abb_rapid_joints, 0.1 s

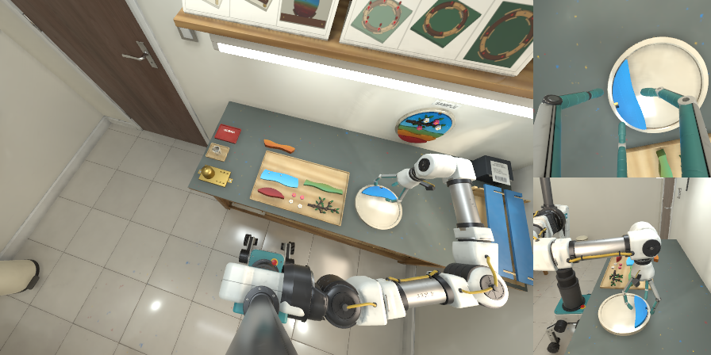R joints 103 79 -93 84 -90 90 57, 529 -512 57, 3 0 -100, -62 79 -2, 81, tips 0 -47 199, 41 24 200, -41 23 199. Torso joints 246. Base. Camera 150 -1 943, 35 7 -93, 18 -98 -1
MoveAbsJ [102.7,78.5,-92.9,84.1,-90.0,90.4,57.4], vmax, fine, tool0;
g_MoveTo 81.3;
Set_thumb [0.0,-47.1,199.0];
Set_index [40.8,23.6,199.5];
Set_middle [-40.7,23.3,199.3];
Set_torso [245.7];
Set_base [0.0,0.0,0.0];

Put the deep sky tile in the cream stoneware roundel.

MoveAbsJ [103.9,82.1,-94.1,88.7,-90.9,87.4,31.4], vmax, fine, tool0;
g_MoveTo 82.0;
Set_thumb [0.0,-47.4,199.1];
Set_index [41.2,23.7,199.6];
Set_middle [-40.9,23.9,199.3];
Set_torso [247.2];
Set_base [0.0,0.1,0.0];
